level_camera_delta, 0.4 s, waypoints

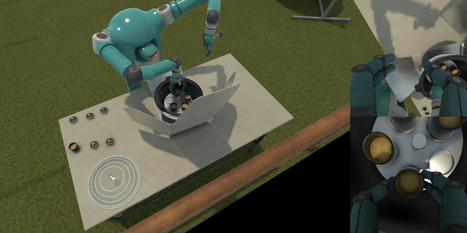R 18 1060 855, 8 98 -20, -95 1 -33, 44, tips 0 -31 145, 12 31 147, -12 31 147. L 208 852 1028, 0 100 1, 5 1 -100, 51, tips 0 35 146, 12 -33 147, -12 -34 147. Base. Camera 1185, 0 85 52, 100 0 0

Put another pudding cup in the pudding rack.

R499504501499501499486t500513497i500490498m500490498 L500500500499500500501t500500500i500500500m500500500 B500500500
